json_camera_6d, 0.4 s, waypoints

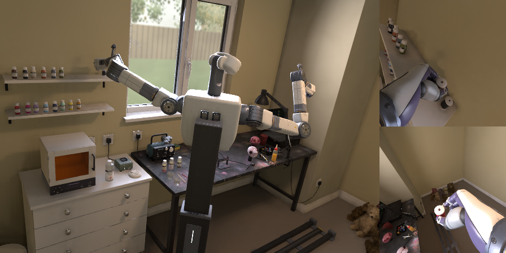R 750 -210 1894, 1 44 90, 99 15 -9, 4, tips 16 34 124, 16 60 125, 6 45 62, -10 43 56, -22 42 51. L -623 -429 2022, -27 5 96, 96 2 26, 0, tips 15 -40 124, 16 -52 125, 6 -44 66, -10 -41 59, -22 -41 53. Base. Camera 1097, 11 -94 -33
{"right": {"position": [0.750, -0.210, 1.894], "rotation": [0.169, -0.888, 0.427, 0.985, 0.147, -0.085], "gripper": 0.004, "thumb": [0.016, 0.034, 0.124], "index": [0.016, 0.060, 0.125], "middle": [0.006, 0.045, 0.062], "ring": [-0.010, 0.043, 0.056], "little": [-0.022, 0.042, 0.051]}, "left": {"position": [-0.623, -0.429, 2.022], "rotation": [0.009, -0.998, 0.056, 0.964, 0.024, 0.264], "gripper": 0.000, "thumb": [0.015, -0.040, 0.124], "index": [0.016, -0.052, 0.125], "middle": [0.006, -0.044, 0.066], "ring": [-0.010, -0.041, 0.059], "little": [-0.022, -0.041, 0.053]}, "base": [0.000, 0.000, 0.000]}

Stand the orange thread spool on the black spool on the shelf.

{"right": {"position": [0.750, -0.210, 1.894], "rotation": [0.170, -0.888, 0.427, 0.985, 0.147, -0.086], "gripper": 0.000, "thumb": [0.017, 0.046, 0.121], "index": [0.018, 0.048, 0.122], "middle": [0.006, 0.045, 0.063], "ring": [-0.010, 0.042, 0.056], "little": [-0.022, 0.042, 0.051]}, "left": {"position": [-0.625, -0.428, 2.023], "rotation": [0.016, -0.999, 0.029, 0.964, 0.023, 0.265], "gripper": 0.000, "thumb": [0.016, -0.044, 0.123], "index": [0.018, -0.047, 0.123], "middle": [0.006, -0.044, 0.067], "ring": [-0.010, -0.041, 0.060], "little": [-0.021, -0.040, 0.053]}, "base": [0.000, 0.000, 0.000]}
